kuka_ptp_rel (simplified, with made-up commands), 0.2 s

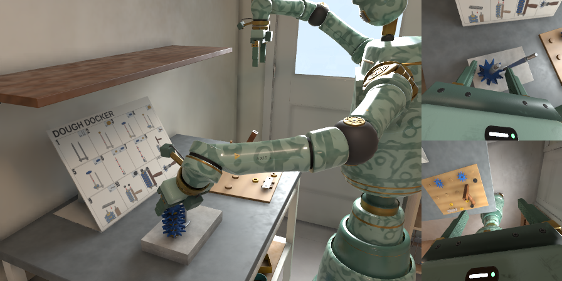R joints 134 23 -107 80 -95 116 -165, 495 -120 361, 0 0 -100, 0 -100 0, 110. L joints 56 76 -51 60 137 -72 139, 521 596 118, 55 -33 -77, -52 -86 0, 63. Torso joints 339. Base. Camera 179 1216 552, 34 -87 -36, -93 -36 -1

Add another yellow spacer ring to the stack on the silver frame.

R: PTP_REL {A1 0.02, A2 0.04, A3 0.01, A4 0.07, A5 0.00, A6 -0.01, A7 0.04}
L: PTP_REL {A1 -0.08, A2 2.25, A3 0.57, A4 1.36, A5 1.97, A6 -2.17, A7 0.03}
